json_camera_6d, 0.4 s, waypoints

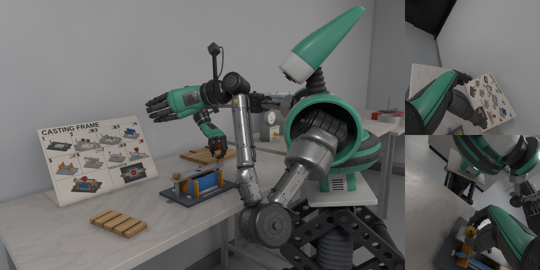R 61 80 1191, 3 98 21, 69 13 -71, 22, tips 15 26 125, 24 63 125, 6 64 125, -10 43 56, -22 42 50. L -97 -95 840, -44 6 90, 86 -27 44, 96, tips 15 12 123, 21 -106 124, 4 -106 125, -13 -107 122, -28 -104 102. Base. Camera 455, -4 -98 -21
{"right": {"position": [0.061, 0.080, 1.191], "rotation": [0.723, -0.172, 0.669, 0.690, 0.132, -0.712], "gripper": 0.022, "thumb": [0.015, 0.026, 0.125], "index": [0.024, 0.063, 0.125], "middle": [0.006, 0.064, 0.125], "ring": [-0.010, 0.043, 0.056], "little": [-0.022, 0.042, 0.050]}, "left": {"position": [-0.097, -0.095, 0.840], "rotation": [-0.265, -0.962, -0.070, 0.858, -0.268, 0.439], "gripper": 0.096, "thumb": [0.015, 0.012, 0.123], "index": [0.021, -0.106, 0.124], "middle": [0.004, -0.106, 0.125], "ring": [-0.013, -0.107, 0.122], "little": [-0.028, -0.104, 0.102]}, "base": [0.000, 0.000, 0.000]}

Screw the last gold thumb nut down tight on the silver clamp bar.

{"right": {"position": [0.061, 0.085, 1.191], "rotation": [0.723, -0.172, 0.669, 0.690, 0.132, -0.712], "gripper": 0.007, "thumb": [0.016, 0.035, 0.122], "index": [0.023, 0.057, 0.123], "middle": [0.006, 0.059, 0.124], "ring": [-0.010, 0.043, 0.056], "little": [-0.021, 0.042, 0.050]}, "left": {"position": [-0.097, -0.095, 0.840], "rotation": [-0.264, -0.962, -0.070, 0.858, -0.268, 0.439], "gripper": 0.096, "thumb": [0.015, 0.012, 0.123], "index": [0.021, -0.106, 0.124], "middle": [0.004, -0.106, 0.125], "ring": [-0.013, -0.107, 0.122], "little": [-0.028, -0.104, 0.102]}, "base": [0.000, 0.000, 0.000]}
